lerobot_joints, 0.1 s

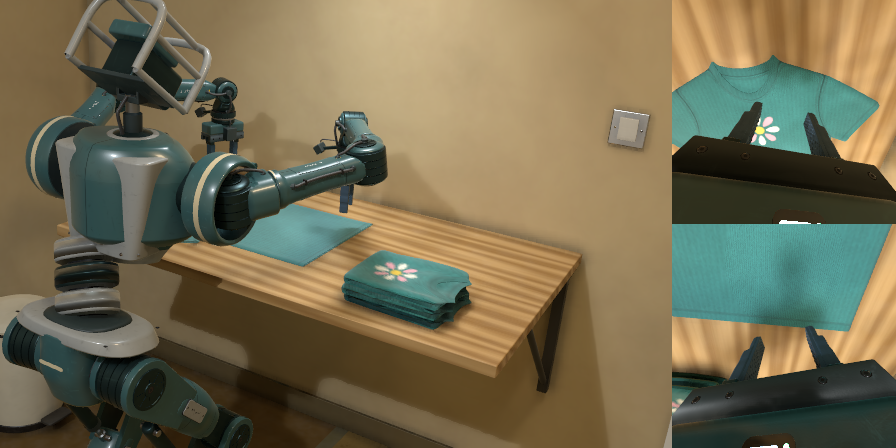R joints 102 34 -98 72 -80 92 -71, 562 -216 894, 0 0 -100, 95 32 0, 59. L joints 109 25 -111 61 -69 88 -76, 589 198 910, 0 0 -100, 95 -32 0, 60. Torso joints 264. Base. Camera -1128 -1087 1544, 83 44 -35, 49 -87 7
{"right_j1.pos": 101.9, "right_j2.pos": 33.6, "right_j3.pos": -98.3, "right_j4.pos": 71.9, "right_j5.pos": -79.9, "right_j6.pos": 91.6, "right_j7.pos": -70.7, "right_grip.pos": 53, "left_j1.pos": 108.7, "left_j2.pos": 24.8, "left_j3.pos": -111.1, "left_j4.pos": 60.8, "left_j5.pos": -69.0, "left_j6.pos": 87.5, "left_j7.pos": -76.3, "left_grip.pos": 54, "t1.pos": 263.7, "forward.pos": 0.0, "left.pos": 0.0, "turn_left.pos": 0.0}

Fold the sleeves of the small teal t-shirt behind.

{"right_j1.pos": 99.7, "right_j2.pos": 30.3, "right_j3.pos": -99.0, "right_j4.pos": 64.7, "right_j5.pos": -80.9, "right_j6.pos": 89.8, "right_j7.pos": -66.2, "right_grip.pos": 50, "left_j1.pos": 105.8, "left_j2.pos": 23.9, "left_j3.pos": -112.1, "left_j4.pos": 57.0, "left_j5.pos": -69.5, "left_j6.pos": 85.5, "left_j7.pos": -70.7, "left_grip.pos": 50, "t1.pos": 263.7, "forward.pos": -0.1, "left.pos": 0.0, "turn_left.pos": 0.0}
